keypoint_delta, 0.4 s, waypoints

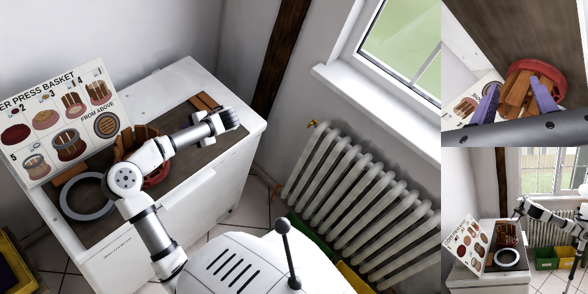R -11 1015 748, -55 79 27, 36 52 -78, 49. Base. Camera 1167, 9 82 57, 99 -11 0

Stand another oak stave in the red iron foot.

R557547567470469492524488586 B500500500
